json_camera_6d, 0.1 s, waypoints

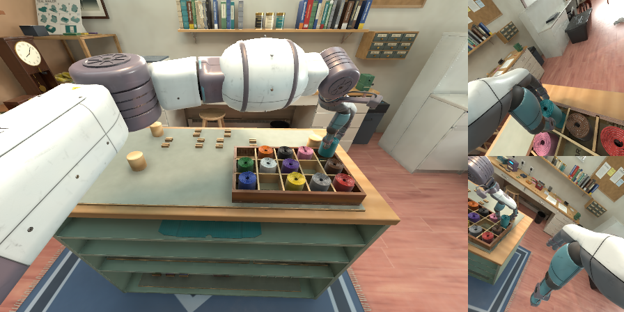R 579 -52 224, 0 79 61, 7 -61 79, 119, tips 21 -14 152, 30 130 154, 6 130 155. L 329 -57 581, 3 78 63, -73 45 -52, 47, tips 21 -23 153, 30 -90 155, 5 -90 154. Base. Head 4 38. Camera 432, 0 -79 -61
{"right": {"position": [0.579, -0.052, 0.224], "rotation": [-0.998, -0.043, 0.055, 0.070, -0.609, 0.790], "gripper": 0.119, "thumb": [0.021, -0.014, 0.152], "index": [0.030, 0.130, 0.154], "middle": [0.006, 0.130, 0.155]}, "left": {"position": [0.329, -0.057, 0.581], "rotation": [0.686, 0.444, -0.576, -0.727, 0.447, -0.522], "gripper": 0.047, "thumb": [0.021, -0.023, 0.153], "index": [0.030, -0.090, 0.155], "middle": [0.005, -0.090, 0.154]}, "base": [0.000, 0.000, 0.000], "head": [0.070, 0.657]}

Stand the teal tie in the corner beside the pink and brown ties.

{"right": {"position": [0.579, -0.052, 0.225], "rotation": [-0.998, -0.043, 0.056, 0.070, -0.609, 0.790], "gripper": 0.119, "thumb": [0.021, -0.014, 0.152], "index": [0.030, 0.130, 0.154], "middle": [0.006, 0.130, 0.155]}, "left": {"position": [0.329, -0.044, 0.591], "rotation": [0.687, 0.438, -0.580, -0.726, 0.443, -0.526], "gripper": 0.032, "thumb": [0.022, -0.030, 0.152], "index": [0.030, -0.084, 0.154], "middle": [0.006, -0.088, 0.153]}, "base": [0.000, 0.001, 0.001], "head": [0.067, 0.657]}
